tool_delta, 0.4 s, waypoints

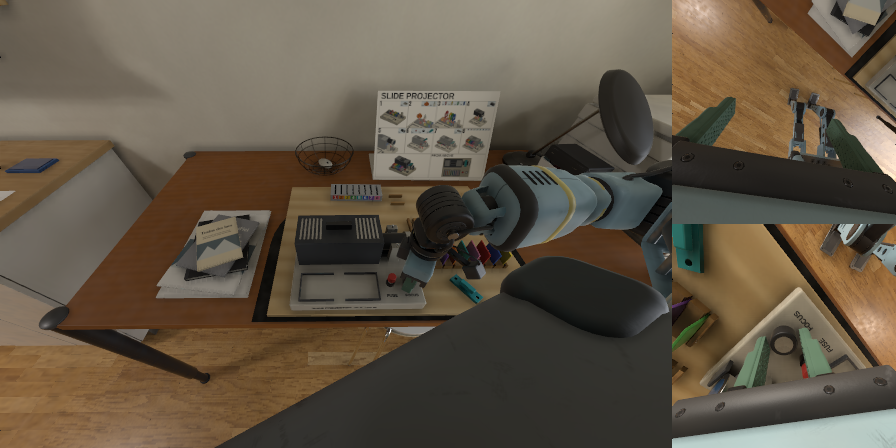R 169 458 254, 0 100 1, -48 0 -88, 37. L -396 119 60, 0 100 0, 91 0 41, 110. Base. Head -24 47. Camera 520, 0 73 68, 100 0 0

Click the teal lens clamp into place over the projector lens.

R501499486500500501500 L500500501 B500500500
